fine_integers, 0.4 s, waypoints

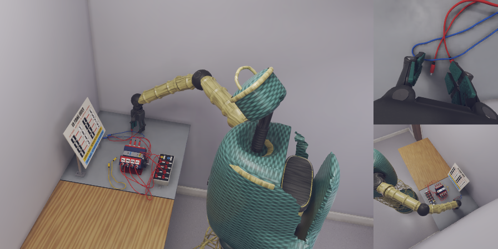R 840 -583 44, 1 1 -100, 97 -23 1, 59. Base. Camera 56 934 1534, 21 -73 -65, -94 -34 8
84027,-58290,4416,24664,19423,195,5892,0,0,0

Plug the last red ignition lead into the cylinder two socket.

83084,-60850,3414,24212,19926,112,2418,-1,0,2
